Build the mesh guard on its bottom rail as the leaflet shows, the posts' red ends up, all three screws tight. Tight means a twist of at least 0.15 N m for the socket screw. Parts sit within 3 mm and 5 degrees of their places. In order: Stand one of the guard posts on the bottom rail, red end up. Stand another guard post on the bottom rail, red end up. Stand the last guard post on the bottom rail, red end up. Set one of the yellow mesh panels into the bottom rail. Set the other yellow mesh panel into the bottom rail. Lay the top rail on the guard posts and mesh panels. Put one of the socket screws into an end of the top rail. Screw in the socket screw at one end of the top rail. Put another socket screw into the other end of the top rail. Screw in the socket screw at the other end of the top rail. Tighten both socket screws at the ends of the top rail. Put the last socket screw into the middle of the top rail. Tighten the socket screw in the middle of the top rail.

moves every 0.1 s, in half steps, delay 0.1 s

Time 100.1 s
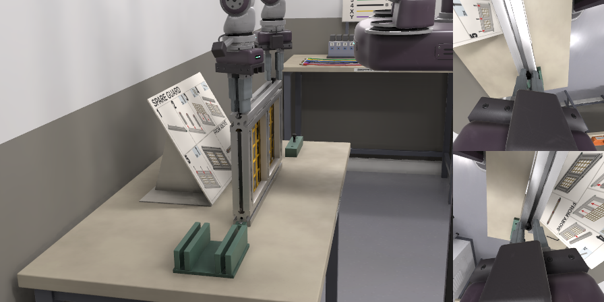C517 R530572660500600500405500468022e554450653 L505574562500600500571500430012e534452557

R503500500500398500500 L503498500502602501500
R503498500500438500500 L503496500499562502500
R503498500500478500500 L503496500499522502500
hold
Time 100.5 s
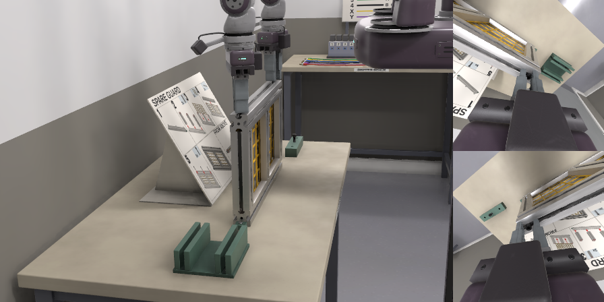C517 R530572660501600500449501414021e553450653 L505574562500600500509500400012e534452557

hold
hold
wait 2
L501494498
hold
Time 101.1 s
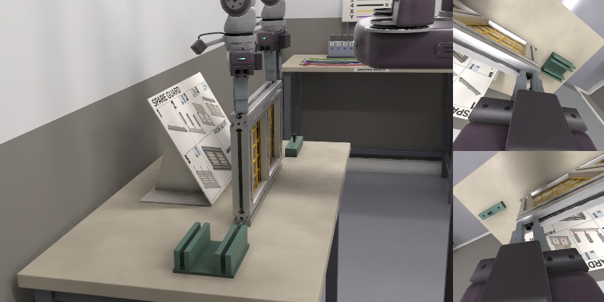C517 R530572660501600500450501414021e553450653 L505574562500600500507500400012e534452557

hold
hold
R501498498502546501478 L503494500500454500510
R501498498502594501500 L503494500500406500509
R503498500500612500500 L504496498500388500500
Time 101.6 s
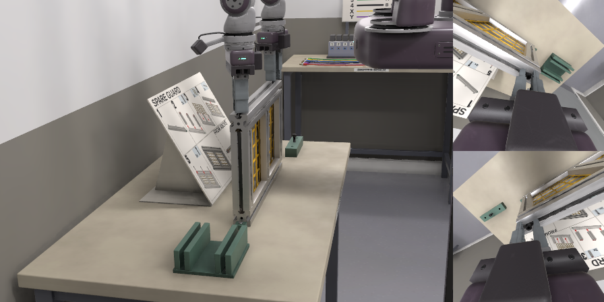C517 R530572660501600501438501421022e553450653 L505573562500600500521500402022e534452557

R503498500500616500500 L503500500500384500500
R502498501500618500500 L503500500500382500500
R502498501502618501500 L503498500500382500500
R503498500502618501500 L503498500500382500500
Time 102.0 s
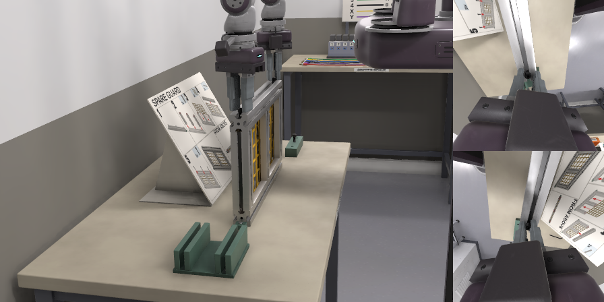C517 R530572660501600500400501497012e553450653 L505573562500600500588500453021e535452556

R503498500500616500500 L503498500500382500500
R503498500500616500500 L503498500500384500500
R503498500500618500500 L500498500500382500500
R503498500500616500500 L503498500500384500500
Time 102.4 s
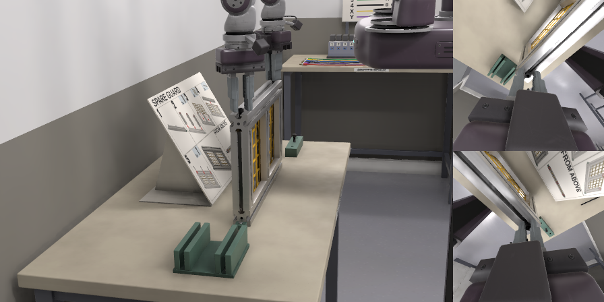C517 R530572660501600500435500576012e553450653 L505573562500600500592500540021e535452556

R503498500502618501500 L503498500500384500500
R503498500502618501500 L503498500500382500500
R503498500500616500500 L503498500500384500500
R501498498500618500500 L503498500500384500500
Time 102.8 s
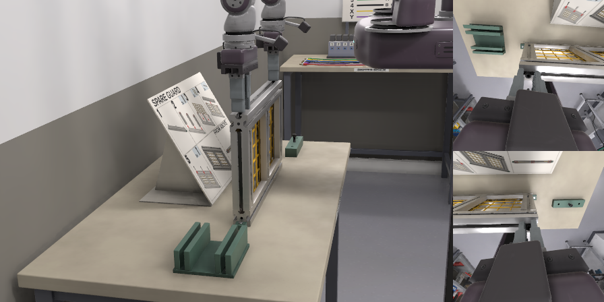C517 R530572660500600501519499598012e553450653 L505573562500600500526500597021e535452557

R501498498500616500500 L503498500500384500500
R503498500502616501500 L501500498502382501500
R503498500502618501500 L501500498502382501500
R502498497502618501500 L503498500500382500500
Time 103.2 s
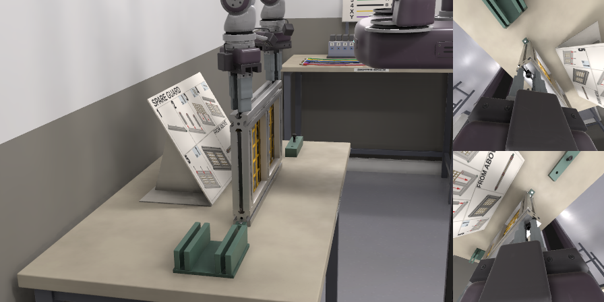C517 R530572660501600501588499547012e554450653 L505573562500600500442500581021e535452557

R501498498500618500500 L503498500500382500500
R503498500499618502500 L503498500500382500500
R503498500500616503500 L501498498500384500500
R501498498502618501500 L501498498500382500500
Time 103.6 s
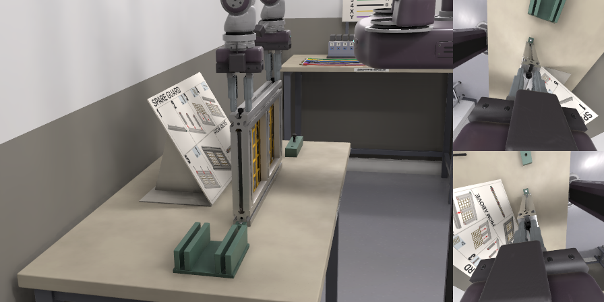C517 R530572660501600500592499461012e554450653 L505573562500600500400500505021e535452557

R501498498502616501500 L503498500500384500500
R503498500502614501500 L502498501499386502500
R503498500500604500500 L502498501499396502500
R500498500500562500500 L503498500502438501500
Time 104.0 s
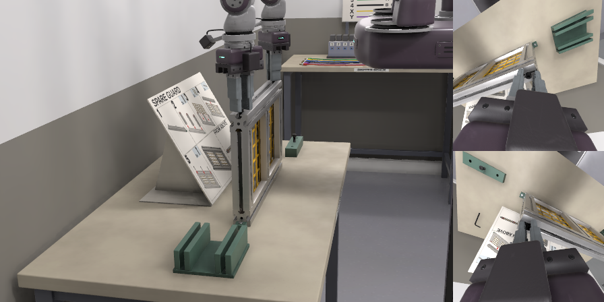C517 R530572660500600500527500404012e554450653 L505573562500600500433500426021e534452557

R501498498500522500500 L501498498502478501500
hold
R503498500
hold
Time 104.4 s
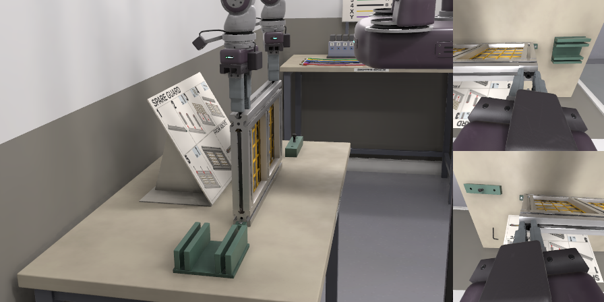C517 R530572660501600500500500400012e554450653 L505573562500600500457500410021e535452556

hold
L503500500
L503502500
hold
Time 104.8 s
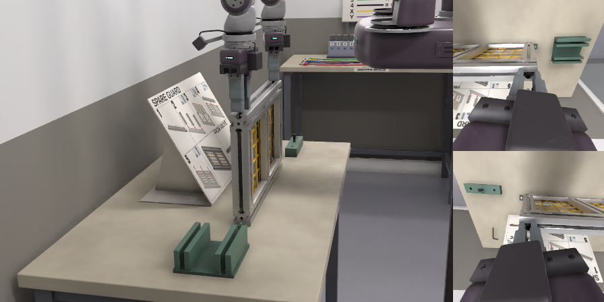C517 R530572660501600500500500400012e554450653 L505573562500600500456500410021e535452556

hold
hold
R501498498500454500510 L503498500500548500479
R501498498500406500509 L503498500500594500500
R503498500500386500500 L501498498500612500500
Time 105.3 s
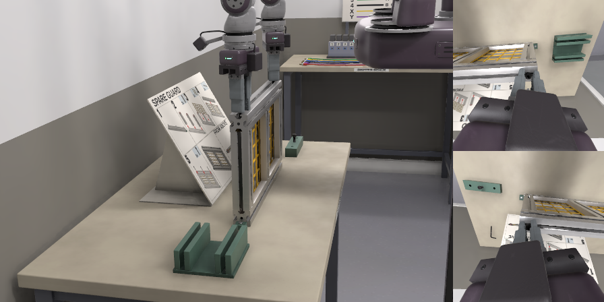C517 R530572660501600500514500401021e554450653 L505573562500600500444500417011e534452556

R503498500500384500500 L503498500500616500500
R503498500500384500500 L503498500499618502500
R503498500500382500500 L503498500500618500500
R503498500498384499500 L503498500500616500500
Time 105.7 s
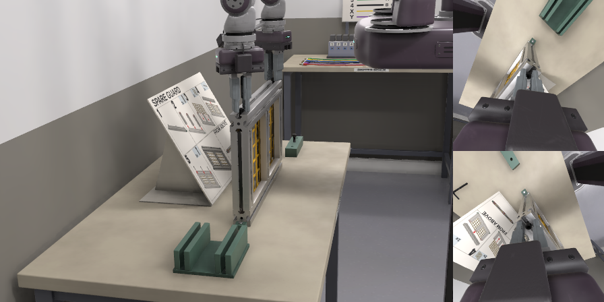C517 R530572660500600501585500447021e554450652 L505573562500600500400500491011e534452557

R503498500498384499500 L503498500500616500500
R503500500500382500500 L503498500500616500500
R503500500500382500500 L503498500500616500500
R503498500498384499500 L503498500500618500500
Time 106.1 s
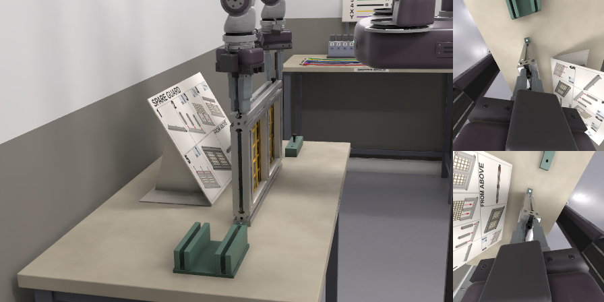C517 R530572660500600501594500533021e554450652 L505573562500600500430500571011e534452557

R503498500498384499500 L503498500500618500500
R502498501500382500500 L503498500500616500500
R502498501500380500500 L503498500500618500500
R503498500500384500500 L503498500500618500500
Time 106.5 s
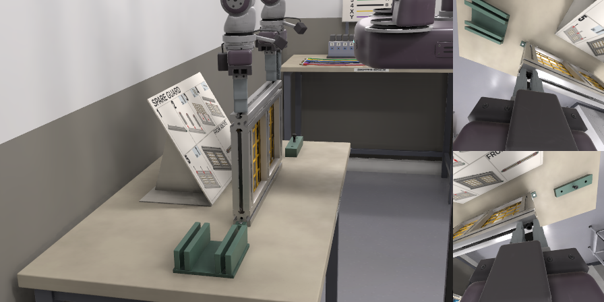C517 R530572660500600500533500594021e554450653 L505573562500600500512500599011e534452556

R503498500500382500500 L503498500500618500500
R503498500500384500500 L501498498500616500500
R503498500500382500500 L502498497499618502500
R503498500500384500500 L504498498499616502500
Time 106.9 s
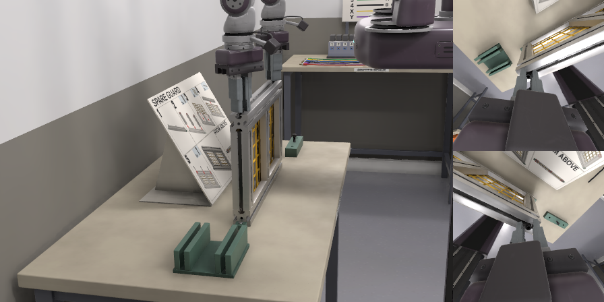C517 R530572660500600500447500585021e554450653 L505573562500600500585500553011e534452556

R503498500500382500500 L503498500500618500500
R501498498500384500500 L501498498500616500500
R501498498500384500500 L501498498500616500500
R503498500500384500500 L503498500500616500500
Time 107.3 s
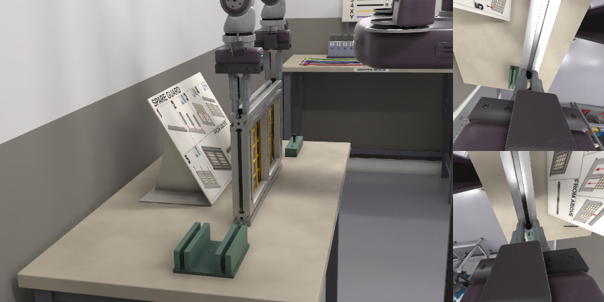C517 R530572660500600500401500512021e554450653 L505573562500600500594500467011e534452557

R503498500500382500500 L503498500500618500500
R503500500500386500500e492498501 L501498498500614500500e501500498
R503500500500398500500 L501498498500602500500
R501498498500436500500 L503498500502564501500
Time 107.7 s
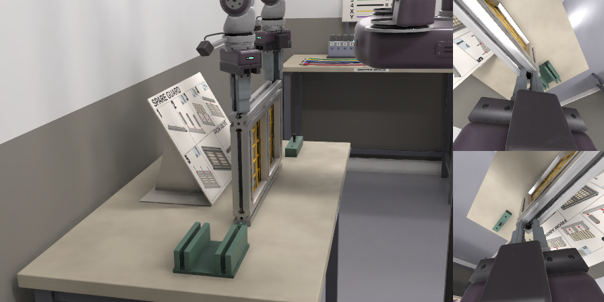C517 R530572660501600501428501431021e554450653 L505574562500600500535500406011e534452557

hold
hold
L501496498500500500500
hold
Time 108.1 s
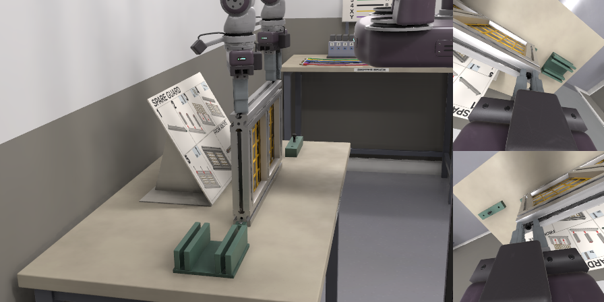C517 R530572660501600501450501414021e553450653 L505574562500600500508500400011e534452556

hold
hold
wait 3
L503494500
R504498498
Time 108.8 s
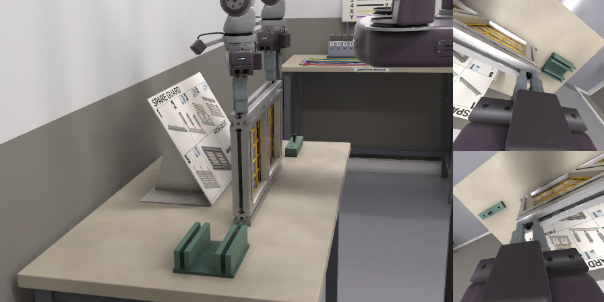C517 R530572660501600501449501414021e553450653 L505574562500600500507500400011e534452556

hold
hold
R503500500500546500479 L503494500499452502510
R503500500500594500500 L501494498499406502509
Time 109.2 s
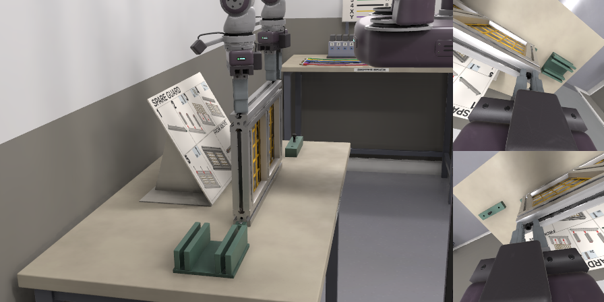C517 R530572660501600501445501416019e554450652 L505573562500600500513500401011e535452556

R503498500502612501500 L503496500500388500500
R503498500502616501500 L504500498501384498500
R502498501500616500500 L503500500500382500500
R502498501500618500500 L503498500500382500500
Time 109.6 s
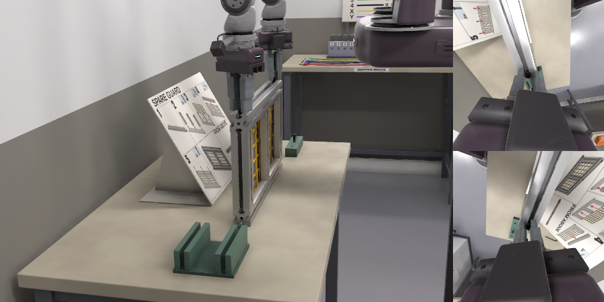C517 R530572660500600501401501486012e554450652 L505573562500600500583500444020e535452556

R503498500502618501500 L503498500500382500500
R503498500502618501500 L503498500500382500500
R504498501500616500500 L503498500500384500500
R503498500500616500500 L503498500500384500500
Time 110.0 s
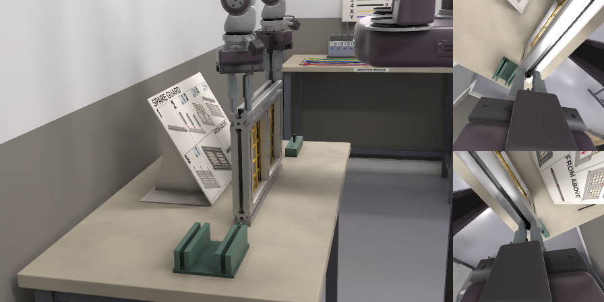C517 R530572660500600501427500568012e554450652 L505573562499600500595501530020e535452556

R503498500500618500500 L503498500500382500500
R503498500500616500500 L503498500500382500500
R503498500500616500500 L503498500501384498500
R503498500502616501500 L503498500500384500500
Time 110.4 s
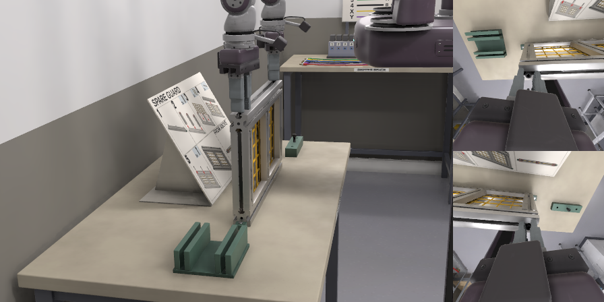C517 R530572660501600500507500600012e554450653 L505573562500600500536500593020e535452557

R503498500502618501500 L501498498500382500500
R504498498500618500500 L503498500502382501500
R504498498500618500500 L503498500502382501500
R504500498500616500500 L503498500500384500500
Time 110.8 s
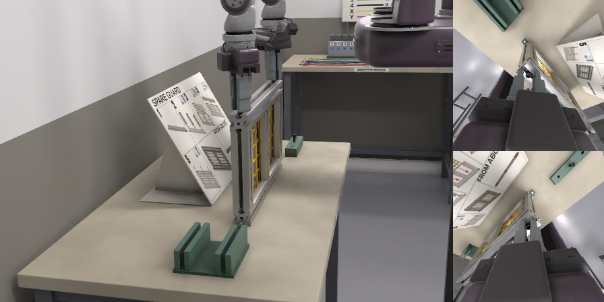C517 R530572660500600501582499557011e554450652 L505573562500600500450500587020e535452556

R501500498500618500500 L501498498500382500500
R501500498500618500500 L501498498500382500500
R504500498502616501500 L501498498500384500500
R504500498502616501500 L503498500500384500500
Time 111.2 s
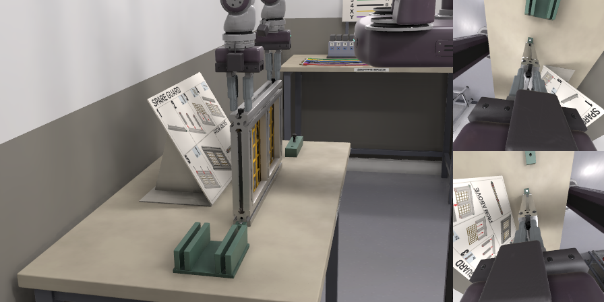C517 R530572660501600500596499471011e554450653 L505573562500600500401500515020e535452556

R501500498500616500500 L503498500500384500500
R501500498500618500500 L503498500499382502500
R503500500502614501500 L501500498499386502500
R503500500502602501500 L501500498502396501500
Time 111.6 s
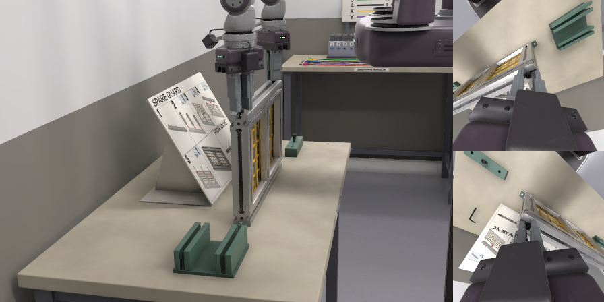C517 R530572660501600500538500407011e555450653 L505573562500600500426500433020e535452556

R501500498500562500500 L503498500502438501500
L503498500500478500500
hold
R503500500500500500500
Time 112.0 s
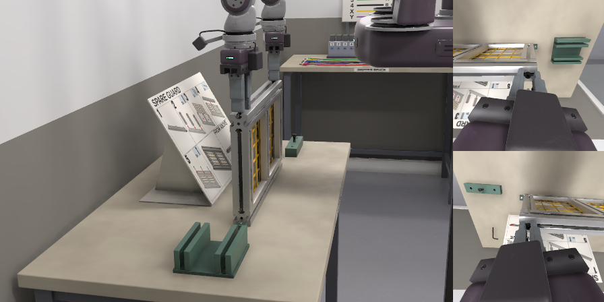C517 R530572660501600500500500400011e555450652 L505573562500600500457500410020e535452556

hold
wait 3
L502498501
L502500501
hold
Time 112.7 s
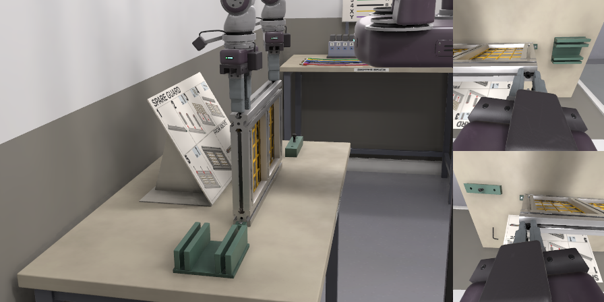C517 R530572660501600500500500400011e555450652 L505573562500600500457500410020e535452556

hold
hold
R503500500500456500510 L503498500500532500479
R503498500500410500500 L503498500500566500500
R501498498500392500500 L503498500500578500500
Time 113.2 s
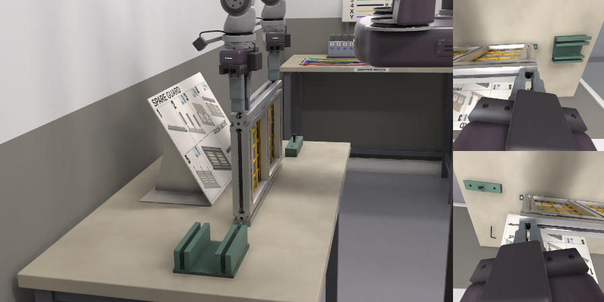C517 R530572660501600500513500401021e555450652 L505573562500600500448500415011e534452556

R501498498500390500500 L503498500500580500500
R503498500500390500500 L503498500500578500500
R503498500500390500500 L503498500500578500500
R503498500498390499500 L503498500500578500500
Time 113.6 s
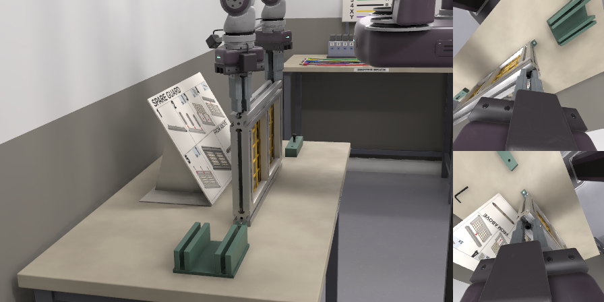C517 R530572660500600501582500443021e555450652 L505573562500600500409500459010e534452557

R503500500498390499500 L503498500500578500500
R502500501500388500500 L503498500500578500500
R502498501500388500500 L503498500500578500500
R503498500498390499500 L503498500500578500500
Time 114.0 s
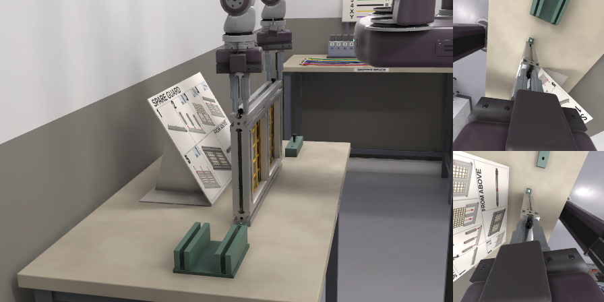C517 R530572660500600501597499523021e555450652 L505573562500600500401500517010e534452557

R503498500498390499500 L503498500500578500500
R503498500500388500500 L503498500500578500500
R503498500500390500500 L503498500500578500500
R503498500500390500500 L503498500500578500500
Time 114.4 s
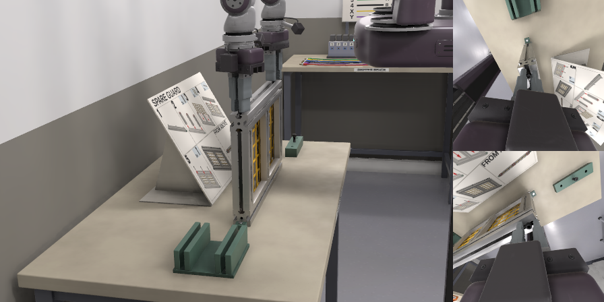C517 R530572660500600501547499588021e555450652 L505573562500600500428500569010e534452557

R503498500500388500500 L503498500500580500500
R503498500500388500500 L503498500500578500500
R503498500500388500500 L503498500500578500500
R503498500500390500500 L503498500500578500500
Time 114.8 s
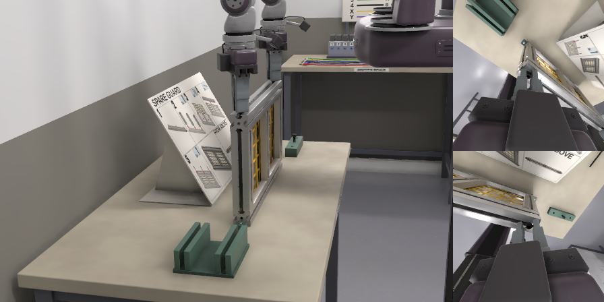C517 R530572660500600501466500594021e555450652 L505573562499600500480500598010e534452557

R503498500500390500500 L503498500500578500500
R503498500500390500500 L503498500500578500500
R503498500500390500500 L503498500500578500500
R503498500500390500500 L503498500500578500500
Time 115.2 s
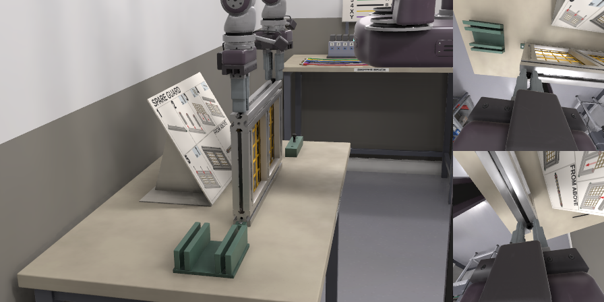C517 R530572660500600500407500537021e555450652 L505573562499600500539500592010e534452557

R501498498500390500500 L503498500500578500500
R500498500500394500500 L503498500500578500500
R502500501500404500500 L503498500500576500500
R503500500500440500500 L503498500500568500500
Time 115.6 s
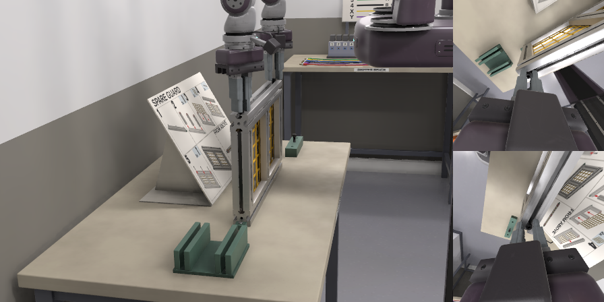C517 R530572660500600500410501456021e555450652 L505573562500600500584500555010e534452557

R503498500500520500500 L503498500500484500500
hold
hold
hold
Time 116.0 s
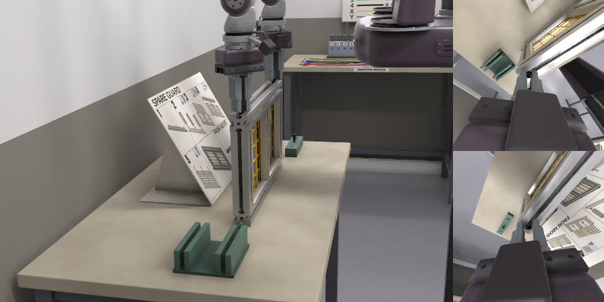C517 R530572660501600500414501448021e555450652 L505573562500600500587500549011e534452557

hold
R503498500500548500479
R503498500500596500500
R501500498502614501500
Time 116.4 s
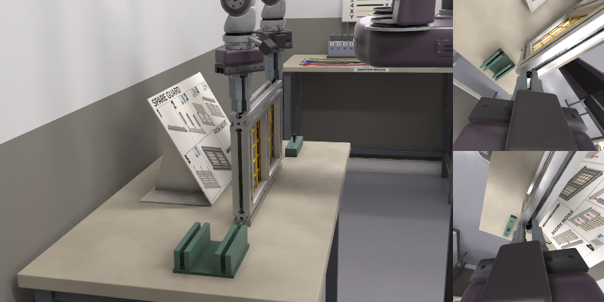C517 R530572660501600500404501471012e555450652 L505573562500600500587500549010e534452557

R503500500502616501500
R503498500500616500500
R503498500500616500500
R503498500500614500500
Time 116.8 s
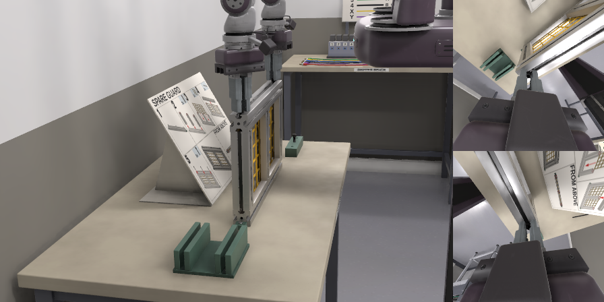C517 R530572660500600501417500556011e555450652 L505573562500600500587500549010e534452557

R503498500500616500500
R503498500500616500500
R503498500500616500500
R503498500500614500500
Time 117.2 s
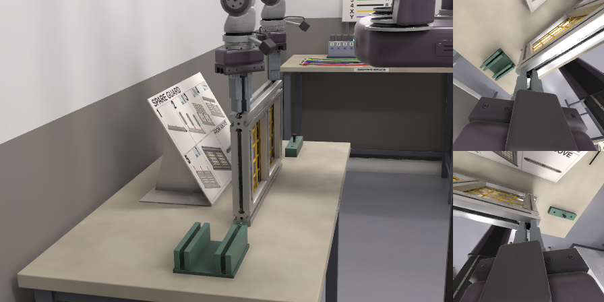C517 R530572660500600500490500600011e555450652 L505573562500600500587500549010e534452557

R503498500500614500500
R503498500502616501500
R504498498502616501500
R504498498500616500500
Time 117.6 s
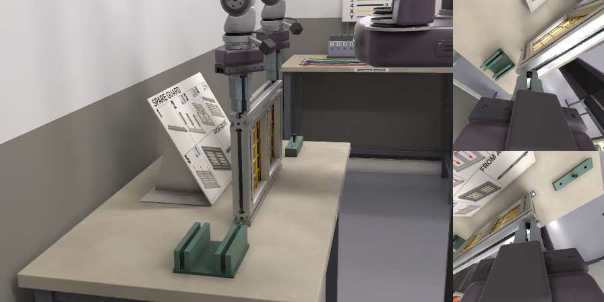C517 R530572660500600501570499571011e555450652 L505573562500600500587500549010e534452557

R503498500500610500500
R501498498500590500500
R502498497500570500500
R502498497500558500500
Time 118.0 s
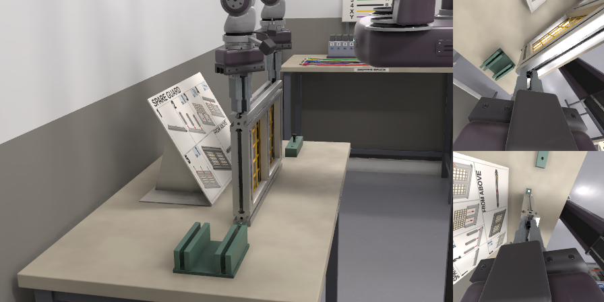C517 R530572660501600501600499504011e555451652 L505573562500600500587500549010e534452557

R502498497500558500500
R502498497499558502500
R503498500500500500500
hold
